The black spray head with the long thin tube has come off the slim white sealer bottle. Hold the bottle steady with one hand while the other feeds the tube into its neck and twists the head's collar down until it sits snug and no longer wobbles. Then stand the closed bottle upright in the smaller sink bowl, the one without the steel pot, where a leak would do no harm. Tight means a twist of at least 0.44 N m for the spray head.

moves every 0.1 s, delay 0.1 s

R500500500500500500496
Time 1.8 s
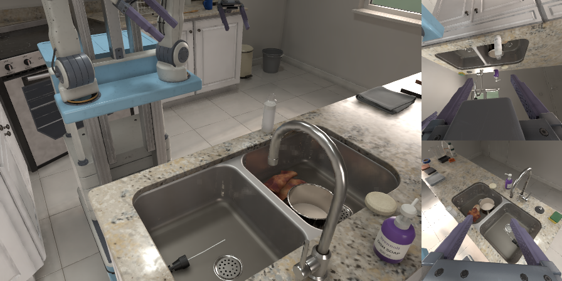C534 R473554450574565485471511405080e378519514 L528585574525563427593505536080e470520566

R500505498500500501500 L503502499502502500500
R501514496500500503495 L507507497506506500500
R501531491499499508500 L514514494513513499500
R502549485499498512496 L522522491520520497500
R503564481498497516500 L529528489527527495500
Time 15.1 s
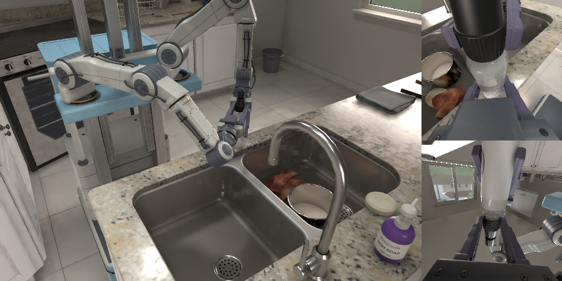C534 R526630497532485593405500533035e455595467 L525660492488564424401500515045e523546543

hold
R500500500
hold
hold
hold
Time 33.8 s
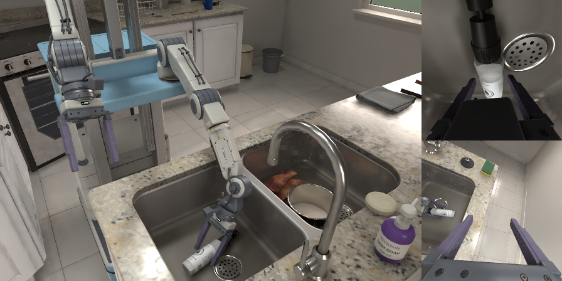C534 R436609386524578442426476437080e395524482 L493717404458584465565500424045e495622482

L499502500500500500490
L499502500500500500490
L499502500500500500490
hold
L499499500
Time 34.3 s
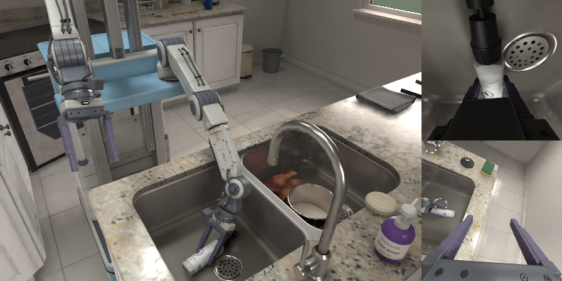C534 R436609386524578442426476437080e395524482 L493717404458584464565500424044e495622482

L499494500501499500500
L499487500502495503500
L500479499503490506500
R500500500 L500475498506481511500
L499475498508474516500
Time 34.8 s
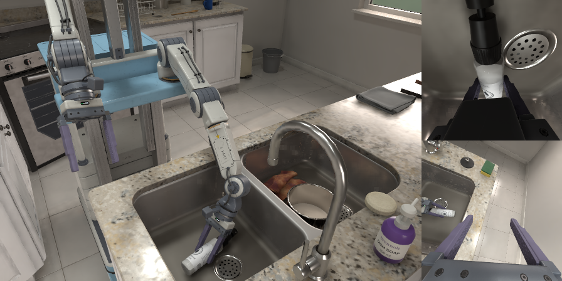C534 R436609386524578442426476437080e395524482 L493713404458583464570504429044e496615481

L498476498510469519500
L497478497511467521500
L497480496512466522500
L497481495512466523500
L497482494512466524500
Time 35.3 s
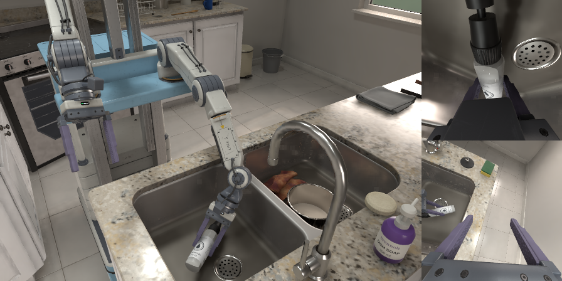C534 R436609386524578442426476437080e395524482 L492704403454577456588534467044e498606481

L496483494512467524500
L496484493512467524500
L496486493513467525500
L496487493513467525500
L495488493513468526500
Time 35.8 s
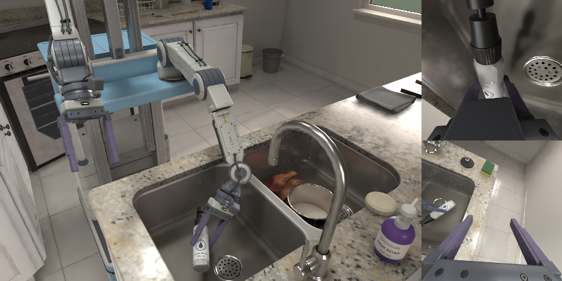C534 R436609386524578442426476437080e395524482 L490699400452571448579561510044e498602481

L495489492513468526500
L495490492512469526500
L495491492513469526500
L495493492513469527500
L495495492513470527500
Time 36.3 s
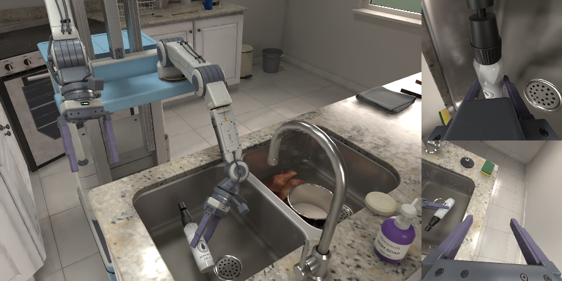C534 R436609386524578442426476437080e395524482 L488695397453564440539577551044e497599481

L495496492512470528500
L495497492512470528500
L496499492512470528500
L496501493513470529500
L497502494512471529500
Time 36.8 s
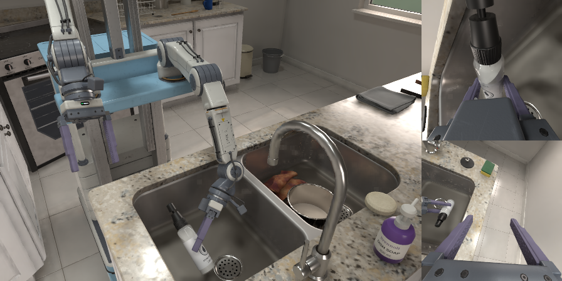C534 R436609386524578442426476437080e395524482 L486693394457559431479568571044e495599479

L497504494512471529500
L497505495512471529500
L498507495512471530500
L499508496511471530500
L500510497511472529500
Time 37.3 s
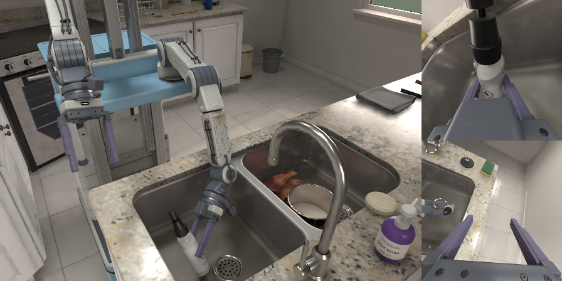C534 R436609386524578442426476437080e395524482 L485696391463556425430536561044e492600478

L500510498510474527500
L500509499508479522500
L500507499506485517500
L500504499503491510500
hold
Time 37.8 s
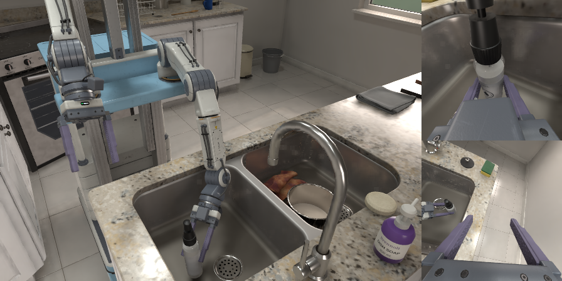C534 R436609386524578442426476437080e395524482 L485699390469555422408503538044e491603478

hold
hold
hold
L500500501
L500502501
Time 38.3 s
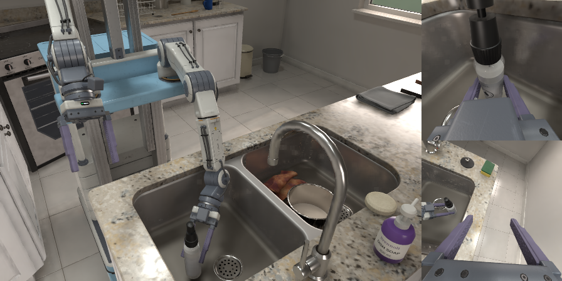C534 R436609386524578442426476437080e395524482 L485700390470554422407500536044e491603478

L500504500499500501500
L500505500
L501506500498500501500
L501505500
L501505500
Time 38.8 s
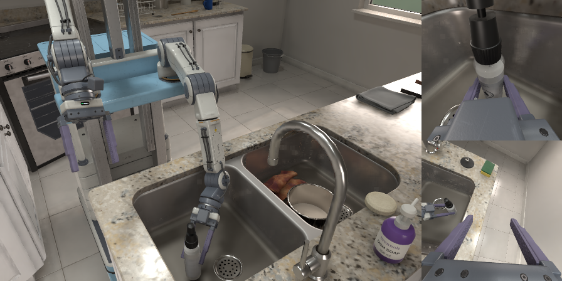C534 R436609386524578442426476437080e395524482 L485701390469554421407500536044e491605478

L500505500
L500506501
L500505500
L500499500
hold
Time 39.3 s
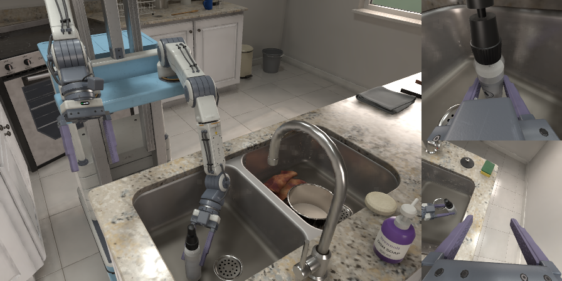C534 R436609386524578442426476437080e395524482 L485703390469552421407500536045e491608478

hold
hold
hold
hold
L500500500500500500536
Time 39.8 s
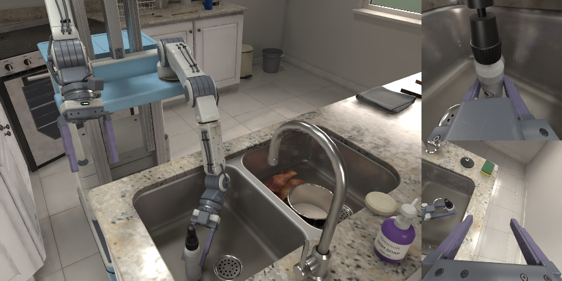C534 R436609386524578442426476437080e395524482 L485703390469553421407500536044e491608478

hold
hold
hold
L500499502
L501495505
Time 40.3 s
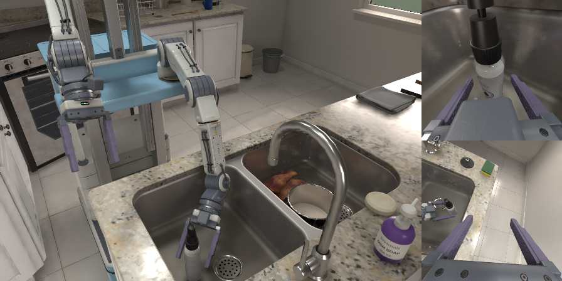C534 R436609386524578442426476437080e395524482 L485703390469553421407500536080e491608478

L503489510
L507480517
L509470523501499500500
L510457525501497499500
L509447525502495499500
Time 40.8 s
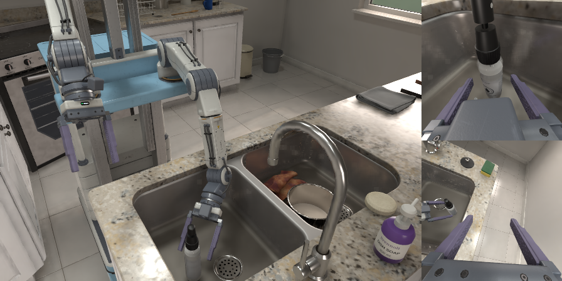C534 R436609386524578442426476437080e395524481 L487696396470553421406500535080e494595479

L509437524503492498500
L508431527505489498500
L509431535507486498500
L510437546508484498500
L511448556510483499500
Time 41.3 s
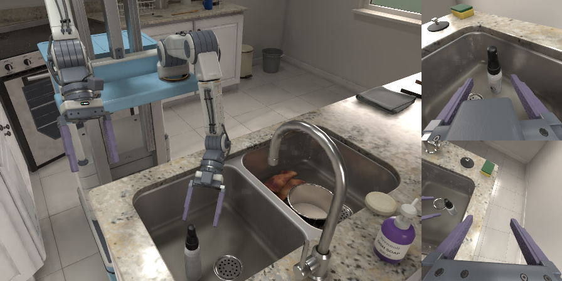C534 R436609386524578442426476437080e395524481 L491671407482558420403501522080e490564487

L511460561510484500500
L509473554509486500500
L507484542507490501500
L504492526505494500500
hold
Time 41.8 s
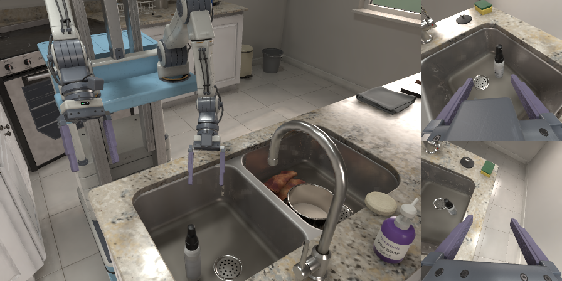C534 R436609386524578442426476437080e395524481 L496657427498567426400500503080e487546499

hold
hold
hold
hold
hold
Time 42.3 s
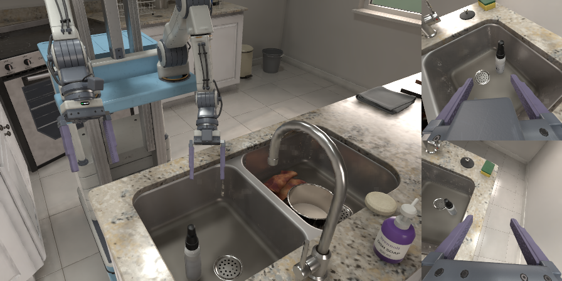C534 R436609386524578442426476437080e395524482 L496657429499568427400500502080e486545500

hold
hold
hold
hold
hold
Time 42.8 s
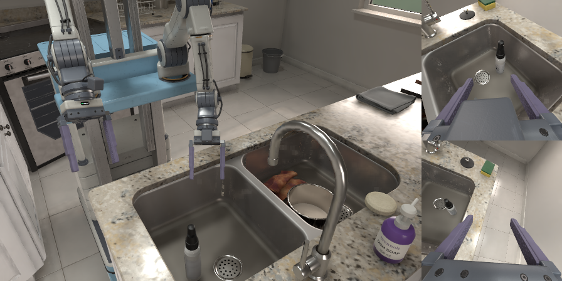C534 R436609386524578442426476437080e395524482 L496657429499568427400500502080e486545500

done
